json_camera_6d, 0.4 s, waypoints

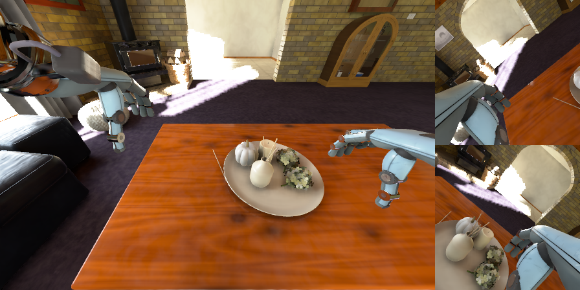R 300 58 312, 0 78 63, 0 -63 78, 108, tips 16 23 126, 25 155 127, 7 155 127, -11 156 122, -28 156 103. L -176 -42 309, 0 78 63, 0 63 -78, 108, tips 16 -23 126, 25 -155 127, 6 -155 127, -11 -156 122, -28 -156 103. Camera 526, 0 -78 -63
{"right": {"position": [0.300, 0.058, 0.312], "rotation": [-1.000, 0.004, -0.001, -0.003, -0.628, 0.778], "gripper": 0.108, "thumb": [0.016, 0.023, 0.126], "index": [0.025, 0.155, 0.127], "middle": [0.007, 0.155, 0.127], "ring": [-0.011, 0.156, 0.122], "little": [-0.028, 0.156, 0.103]}, "left": {"position": [-0.176, -0.042, 0.309], "rotation": [1.000, -0.002, -0.001, 0.000, 0.629, -0.778], "gripper": 0.108, "thumb": [0.016, -0.023, 0.126], "index": [0.025, -0.155, 0.127], "middle": [0.006, -0.155, 0.127], "ring": [-0.011, -0.156, 0.122], "little": [-0.028, -0.156, 0.103]}}

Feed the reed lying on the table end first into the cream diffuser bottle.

{"right": {"position": [0.300, 0.060, 0.314], "rotation": [-1.000, 0.004, 0.001, -0.001, -0.624, 0.781], "gripper": 0.108, "thumb": [0.016, 0.023, 0.126], "index": [0.025, 0.155, 0.127], "middle": [0.007, 0.155, 0.127], "ring": [-0.011, 0.156, 0.122], "little": [-0.028, 0.156, 0.103]}, "left": {"position": [-0.176, -0.041, 0.311], "rotation": [1.000, 0.000, -0.001, -0.001, 0.625, -0.781], "gripper": 0.108, "thumb": [0.016, -0.023, 0.126], "index": [0.025, -0.155, 0.127], "middle": [0.006, -0.155, 0.127], "ring": [-0.011, -0.156, 0.122], "little": [-0.028, -0.156, 0.103]}}
